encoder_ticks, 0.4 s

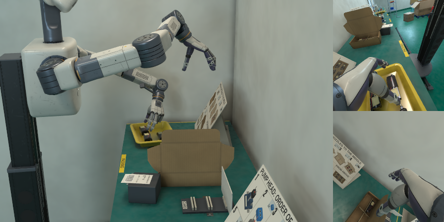R joints 105 13 -85 81 -111 87 -112, 625 23 472, 0 0 -100, 100 0 0, 96, tips 15 -12 123, 21 106 124, 4 106 125, -13 107 122, -28 104 102. L joints 57 59 -82 61 125 -84 -84, 436 400 97, -42 -4 -91, -10 99 1, 96, tips 15 11 123, 23 -105 125, 6 -105 126, -10 -40 66, -21 -39 60. Torso joints 815. Base. Camera 267 -1666 846, 12 94 -31, 99 -14 -2
3244,2193,1081,2968,783,3033,773,96,15,-12,123,21,106,124,4,106,125,-13,107,122,-28,104,102,2693,2716,1116,2746,3465,1090,1088,96,15,11,123,23,-105,125,6,-105,126,-10,-40,66,-21,-39,60,815,0,0,2048

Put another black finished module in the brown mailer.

3244,2192,1080,2967,783,3033,773,96,15,-12,123,21,106,124,4,106,125,-13,107,122,-28,104,102,2689,2710,1118,2724,3465,1076,1063,96,15,11,124,23,-105,125,6,-105,126,-10,-40,66,-21,-39,60,815,0,0,2048
